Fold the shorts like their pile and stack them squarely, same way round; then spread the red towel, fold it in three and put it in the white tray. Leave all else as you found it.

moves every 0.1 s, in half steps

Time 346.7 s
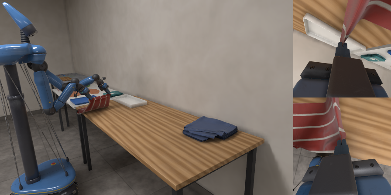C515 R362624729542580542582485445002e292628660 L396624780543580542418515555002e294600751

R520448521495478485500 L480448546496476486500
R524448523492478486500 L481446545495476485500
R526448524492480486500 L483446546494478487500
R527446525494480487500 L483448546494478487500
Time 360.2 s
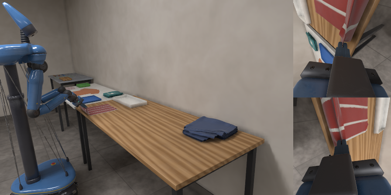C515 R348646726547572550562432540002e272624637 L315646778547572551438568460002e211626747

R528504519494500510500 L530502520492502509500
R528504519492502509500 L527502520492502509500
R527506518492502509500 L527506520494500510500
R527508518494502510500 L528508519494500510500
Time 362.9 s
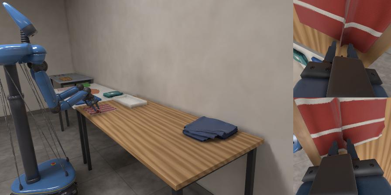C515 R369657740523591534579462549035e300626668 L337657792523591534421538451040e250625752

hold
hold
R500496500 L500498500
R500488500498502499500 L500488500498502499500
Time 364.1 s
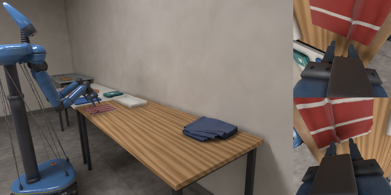C515 R371643741528592526579462548040e305625674 L339643794530593523421537452040e254624756

hold
R500500500
hold
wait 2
R499500502497500501490 L500500496499500502490
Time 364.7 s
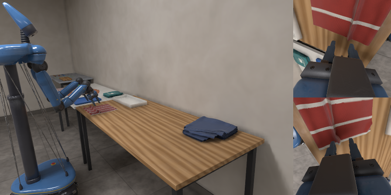C515 R371643741528592526579462548040e305625674 L339643794530593522421538452040e254624756

R497500501495500504500 L501500491495500504500
R496502502496500507500 L503502488493500505500
R496504502495500509500 L504504484492500507500
R496508502494500510500 L505508480491500508500
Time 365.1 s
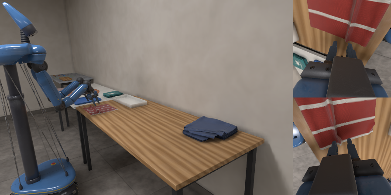C515 R370643742524594523580468550030e307624677 L340643791527595518419532450030e256623757

R494510503493500512500 L506510478491500508500
R494514503493500512500 L505514480490500510500
R494516503493498512500 L504516481490500510500
R496518502493498512500 L503518483488500509500
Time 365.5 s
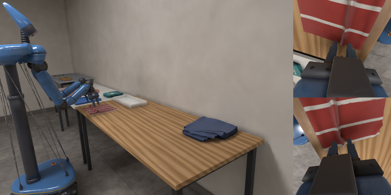C515 R369647743515597518583478552030e310622680 L341647786519598510417522448030e260622757

R496520502493500512500 L502520485488500509500
R495522501493500512500 L502520489490500510500
R496522500493500512500 L501522491491500508500
R496524500493500512500 L500524493489500507500
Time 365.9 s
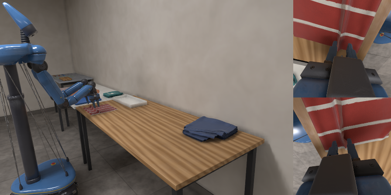C515 R368651743507599513584488553030e313621682 L341651784513599503416512447030e263621758

R497526501492498509500 L499526495488500509500
R500528500493498508500 L499528495491500508500
R500532500496500507500 L499532497496500507500
R498534499 L500534500498500503500
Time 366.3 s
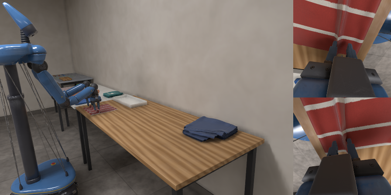C515 R368658743499600507584497554030e315620684 L341658783506600495416503446030e265620759

R498532499498500503500 L500532500498502503500
R500524500 L498526499
R500516500499500502506 L500518500499500502506
R502508501 L502512501
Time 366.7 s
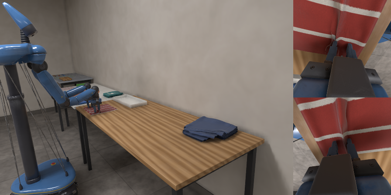C515 R368664743497600506584500554030e315620683 L341664783504600494415500447030e265620760

R505502503500500500512 L505502503500500500512
R507500504 L505500503
R505500503500500500506 L505500503500500500513
R505500503 L507498504
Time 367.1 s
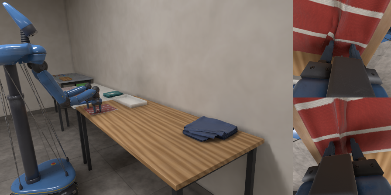C515 R369664744496600506584500554048e316619684 L342664783504600494416500447048e266619760

R505500503500500500506 L507498504500500500505
R507498504 L504500505
R505498503 L502500504
R502500501 L503500502
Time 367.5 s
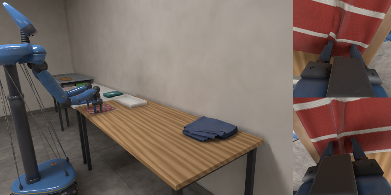C515 R370664745496600506584500554054e317619685 L343664784504600494416500446053e267618761

R500500500
hold
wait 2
R501494498
R501488498
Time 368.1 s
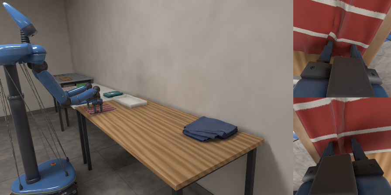C515 R371664744496600506584500554054e317619685 L344664784504600494416500446053e267618761

R502482497
R503478495500500500470
R502476497
R500476496
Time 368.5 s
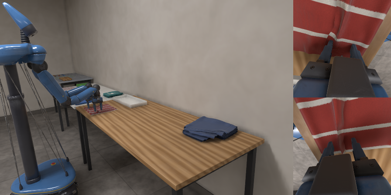C515 R371660744496600506584500554054e318618685 L344664784504600494416500446053e267618761

R496476495
R492480493
R487486490
R482496487
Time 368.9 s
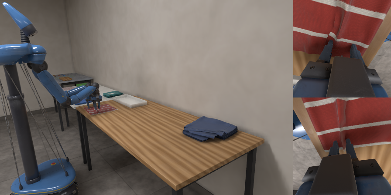C515 R369655742497600506584500554024e317619685 L344664784504600494416500446053e267618761

R484508491
R491518495
R497524498
R498526499
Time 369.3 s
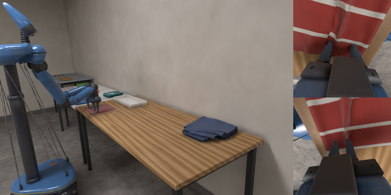C515 R367658741496600506584500554024e314620683 L343664784504600494416500446053e267618761

R500524500
R500522500
R500518500
R500512500500500500506
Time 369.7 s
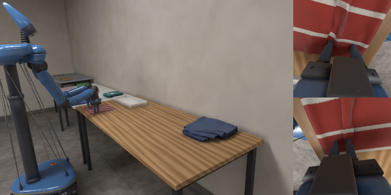C515 R367664741496600506584500554024e314621682 L344664784504600494416500446053e267618761

R502506501
R505500503500500500513
R507500504
R507500504500500500506
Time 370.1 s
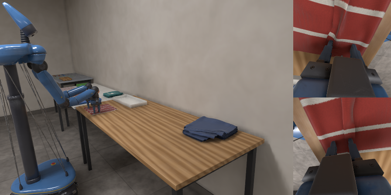C515 R368664741496600506584500554037e314620682 L343664784504600494416500446053e267618761

R505500503
R505500503500500500506
R507500504
R506500506500500500507
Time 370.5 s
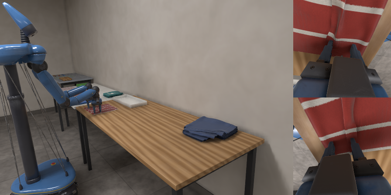C515 R369664742496600506584500554049e316620683 L343664784504600494416500446053e267618761

R504500505
R505500503
R503500502
hold
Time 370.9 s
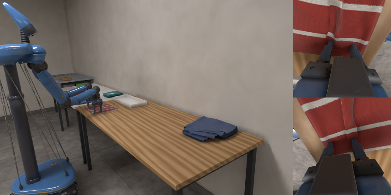C515 R370664743496600506584500554056e316619684 L344664784504600494416500446053e267618761

hold
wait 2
R500486500501500498500 L500484500501500498500
R500468500502500497500 L500468500502500497500
R502456501505500496500 L499456502503500495500
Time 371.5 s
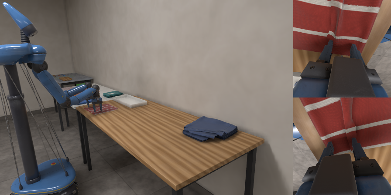C515 R371660743498600507584498554056e316619684 L344660785506600495416502447053e267618761

R502450501507500492500 L499450502504498493500
R504446500507502488500 L500446504506498490500
R507448500508502486500 L500448507508500486500
R510456499508500486500 L499458509510500487500
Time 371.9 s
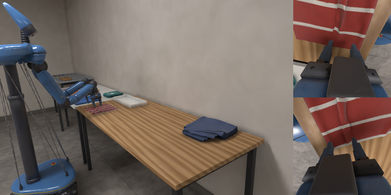C515 R372648743507599513584487553056e315620683 L344648786515599500417513446053e265619760

R508468498506500490500 L500468507509498489500
R504482500 L502480504
R502494501501500498500
hold
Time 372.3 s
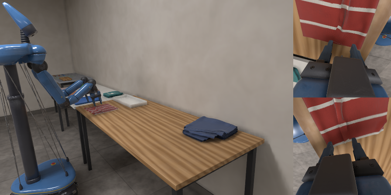C515 R373645743511598515584483552056e315620683 L344645787518598503418517446053e264620760

hold
R502502501 L498500499501504498460
R502502504502500501500 L498500496502506497460
R503502506 L500500493504508498460
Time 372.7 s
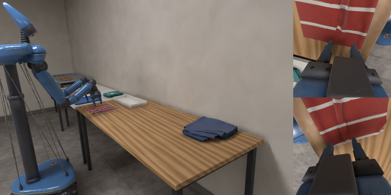C515 R373645744511598516584483552056e315620683 L344645786520598504416519449049e264620759

R505502507 L502500492505510499500
R507502508501500503500 L502500492506512497460
R507504511 L501500491506514494472
R509504512503500502500 L500502488508518493500
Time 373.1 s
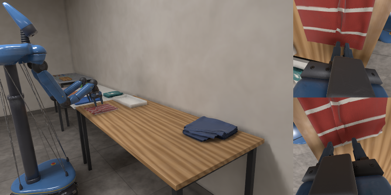C515 R375646746509598516584483552056e316619684 L344645784523597506412524459013e262621758

R510504515503500502500 L501502487509520492500
R510504515503500502500 L503502483509522492500
R510506515502498504500 L504502481511522493500
R512506516502498504500 L506502481512524491500
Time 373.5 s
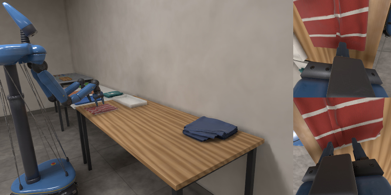C515 R377647749507598518584484552056e319618686 L345646781530595509409531474000e257623755

R512506516503500502500 L507502479512526491500
R510506515503500502500 L506502478512526491500
R510504515504500505500 L506504478512526491500
R508504514 L507504479512526491500
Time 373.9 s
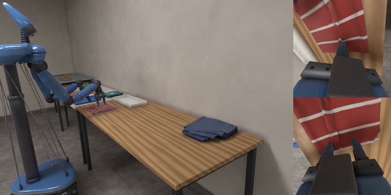C515 R380649753504598521584485552056e321616688 L347647776539591512408540499000e252625752

R507506511503498502500 L510502478512526491500
R507506511505498503500 L508504477512526491500
R508504509 L508504477512524491500
R505504507502500504500 L510502478512524491500
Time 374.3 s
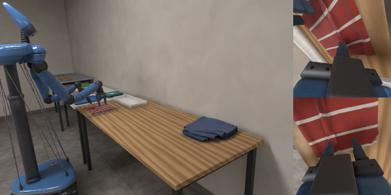C515 R381650755502597524584486552056e323615689 L349647771548587512413545521000e248626750

R503506506502500504500 L511502476512526491500
R504504505 L512504475512524491500
R502504504 L515504474512522491500
R502504504 L516504472513522489500
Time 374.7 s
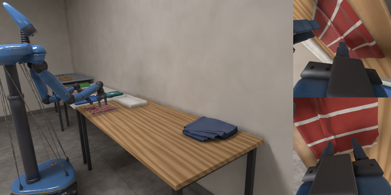C515 R382652756501597524584486552056e324614689 L352648765556582511422548541000e245626749

R504502505 L515504470513522489500
R502502504 L517504466512522491500
R502504504 L521504468510520490500
R503504502 L521504468510520490500
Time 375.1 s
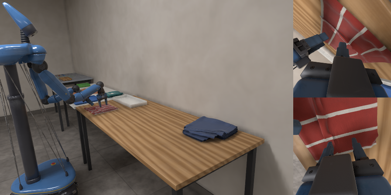C515 R383652757501597524584486552056e325614690 L356649758563577508434549557000e242627748

R503502502 L519506467512522491500
R502502501 L520506465512522491500
R501504503 L521506468513522489500
R501504503 L520506470513522489500
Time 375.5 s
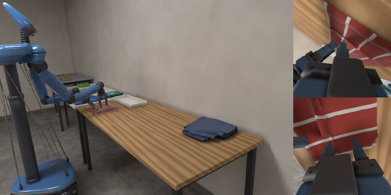C515 R383653758501597525584486552056e325613690 L361651750570571505448546572000e242627747

R502504501 L518506473512522491500
R500504500 L516508477512520491500
R500504500 L515508478512520491500
R500506500 L513510482509518492500
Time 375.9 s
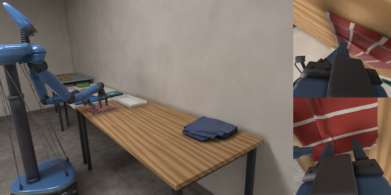C515 R384654758501597525584486552056e325613690 L364653745575566500464542583000e241627747

R500506500 L510512487506512494500
R500508500 L508516491504506498500
R500508500 L507516492
R500508500 L506518494
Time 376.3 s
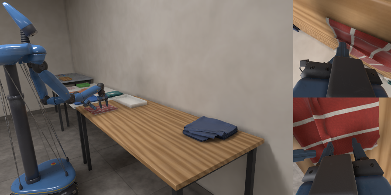C515 R384656758501597525584486552056e325613690 L366656743576564498468540586000e242627747

R500508500 L506518494
R498508499 L505516496
R498506499 L504514498
R500506500 L503512499
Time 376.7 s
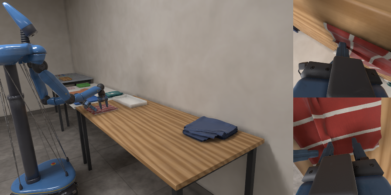C515 R383658758501597524584486552056e325614690 L367660743576565498468540586000e243627746

R500504500 L503510499
R500504500 L502508501
R500504500 L502506501
R500508500
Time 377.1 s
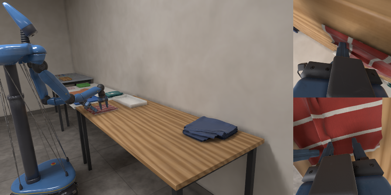C515 R384659758501597525584486552056e325614690 L368662743576564498468540586000e243627746

R500514500
R500516500
R500514500
R502510501
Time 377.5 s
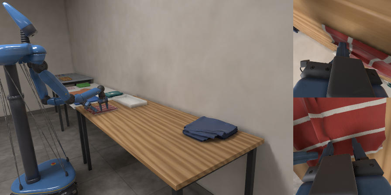C515 R384662758501597524584486552056e325614690 L368662743576565498468540586000e243627746

R505504503
R510498506
R512500507
R511500509
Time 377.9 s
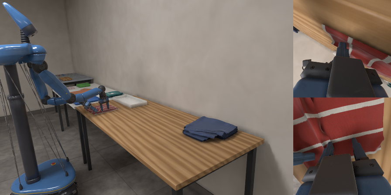C515 R386663759501597524584486552056e326613691 L368662743576564498468540586000e243627746

R513498510
R513500510
R514500508
R514498508
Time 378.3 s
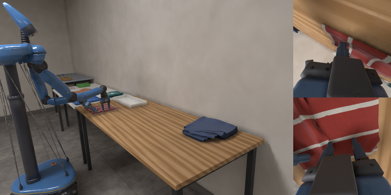C515 R389663761501597524584486552056e329610693 L368662743576564498468540586000e243627746

R514500508
R511500509
R511498509
R510498506
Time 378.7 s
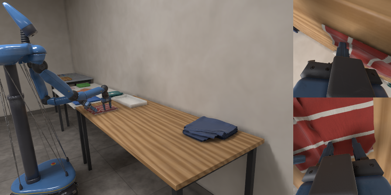C515 R391663763501597524584486552056e331608695 L368662743576564498468540586000e243627746

R507500504
hold
hold
hold
R500494500500498500500 L498496499
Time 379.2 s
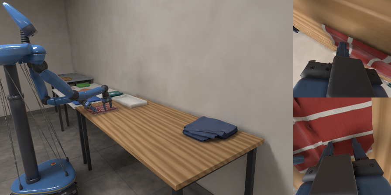C515 R392663763501597525584486552056e332607696 L368662743576565498468540586000e243627746

R500488500 L497490501
R502484501501498498500 L495486501499498502500
R502480501499498497500 L495484501
R502476501499498497500 L494478503501498503500
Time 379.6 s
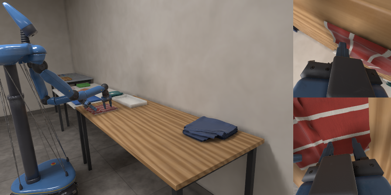C515 R392659764501597524583485554056e332607696 L367659743576565499467540585000e243627746

R502472501500496496500 L492474507501498503500
R503470502500496496500 L491472508501498503500
R503472502498494496500 L489474512500496504500
R505472503497484494500 L486474520502494508500
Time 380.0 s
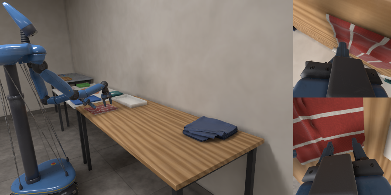C515 R393653764504597524581483556056e332606696 L365653745574567500464539585000e242627747

R508476502496474491480 L486474529503494511536
R511478502495470488500 L489474540503494511500
R513478501495470488500 L491476548505492512500
R516480500494470490500 L491478555505492512500
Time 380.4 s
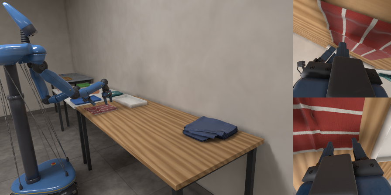C515 R396647764507597522563479575052e333605698 L362647755567574507455533583000e245626747

R517482498494470490500 L495478562505494512500
R519482499496470491500 L497478565505492512500
R521482500496470491500 L500480569505492512500
R520484498495470488500 L501482570505494512500
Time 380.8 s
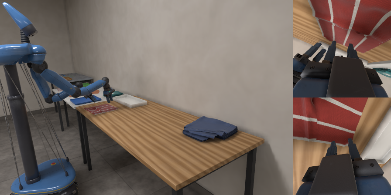C515 R400644764509598520542478588036e336602700 L361643770560579512449526582036e251625750

R520486498495470488500 L504484569504492514500
R519486499494472490500 L506486566504492514500
R518486501494472490500 L509486561505494512500
R517488503496472491500 L513488554503494511500
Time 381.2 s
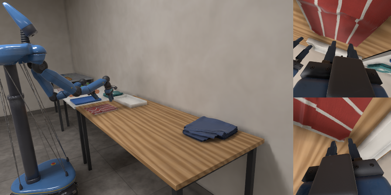C515 R404641764513597518519479596036e338600701 L363640784551584517442518580036e261622755

R515490502496472491500 L514490547501494514500
R515490502495472493500 L515490546498496515500
R514490504494474494500 L518492545496496514500
R514490504492476493500 L519494543496496516500
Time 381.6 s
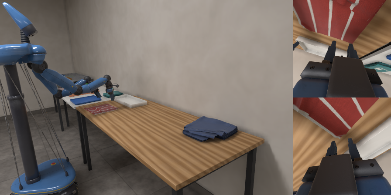C515 R408639765515597517497483598036e340597702 L367638794540590517438513577036e271616760

R511490504492474493500 L522492542496498516500
R511492504494474494500 L522492545496498516500
R513490505494474494500 L522492542496498516500
R514492504494476494500 L524492542496498514500
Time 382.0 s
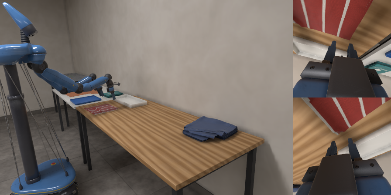C515 R411637766516598515477489597036e342593704 L372636804528595514435508576036e283607767

R513494505494478494500 L524494539496496514500
R511494504494478494500 L522496534497496512500
R507496504496480495500 L522498531497498510500
R507496504495484497500 L520498525498500508500
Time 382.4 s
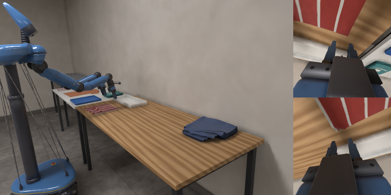C515 R413636767517598514461494592036e344591706 L377636812519597512433504574036e293596774

R505496503497488498500 L517496519499500506500
R503498502499490497500 L513498514499498506500
R504500500499494497500 L508498509
R503498499498496499500 L504498505499500502500
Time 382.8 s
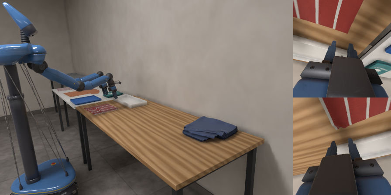C515 R414636767518597514455496589036e344589707 L380636815515598511433502574036e298589777

hold
hold
hold
R500504500 L500502500
R500516500e500516500 L500514500e500518500
